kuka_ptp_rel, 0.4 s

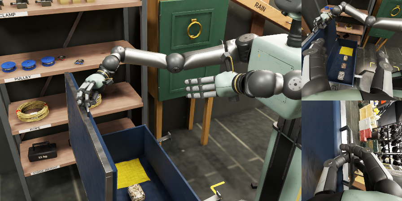R joints 67 28 -19 45 -65 -9 50, 845 -250 1163, 68 60 -41, 49 5 87, 0, tips 0 -5 143, 23 -18 134, 0 7 145, -23 -8 141. L joints 148 63 -134 126 -8 32 -164, 460 62 1333, 16 -91 -39, -98 -17 1, 126, tips 0 76 145, 23 -74 147, 0 -74 147, -23 -74 147. Torso joints 796. Camera 935 799 1761, -30 -81 -50, -94 35 0

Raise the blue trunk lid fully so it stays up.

R: PTP_REL {A1 2.84, A2 -1.19, A3 -1.67, A4 -5.49, A5 0.82, A6 1.21, A7 -2.67}
